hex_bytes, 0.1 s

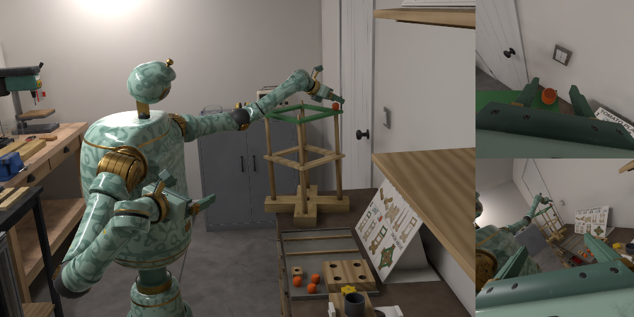R -144 424 1127, 52 7 85, 82 23 -52, 110. L 394 407 2062, 79 50 35, 39 2 -92, 60. Base. Camera 911, -2 30 95, 100 7 0

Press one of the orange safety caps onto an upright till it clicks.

8008008008008008000007B57F681F80080080073A800800800
